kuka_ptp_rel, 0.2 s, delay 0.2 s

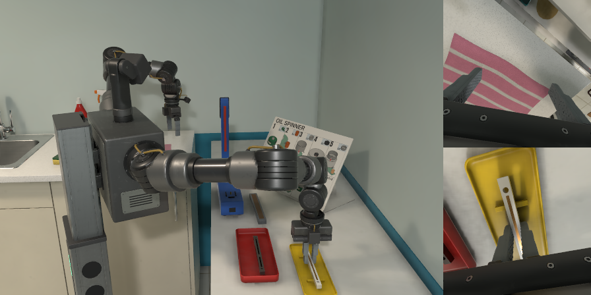R joints 114 57 -130 104 -69 8 -113, 477 -454 875, 0 0 -100, 92 -39 0, 13. L joints -12 123 11 118 -71 27 129, 375 509 1035, 0 0 -100, 0 -100 0, 110. Torso joints 679. Camera -207 -1361 1618, 38 86 -33, 91 -41 -2

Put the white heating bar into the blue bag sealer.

R: PTP_REL {A1 1.90, A2 0.16, A3 0.49, A4 0.48, A5 -1.82, A6 1.19, A7 0.15}
R: GRIP(0.0)
L: PTP_REL {A1 0.11, A2 -0.07, A3 -0.07, A4 0.03, A5 -0.04, A6 -0.02, A7 -0.04}
